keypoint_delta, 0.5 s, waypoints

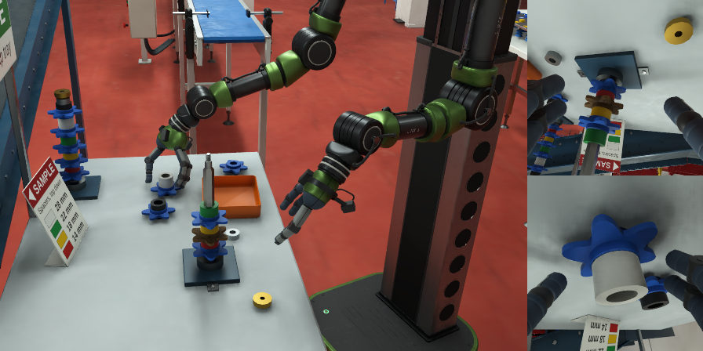R -249 770 1436, -14 82 -55, 91 -12 -41, 83, tips 0 -50 145, 12 50 147, -12 49 147. L 63 646 1035, -53 82 21, -20 12 -97, 83, tips 0 51 145, 12 -50 147, -12 -49 147. Base. Camera 809, 1 46 89, 100 -3 0

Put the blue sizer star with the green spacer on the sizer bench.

R520420460496501502504499498t500500500i500501500m500500500 L500499499t500500500i500500500m500500500 B500500500
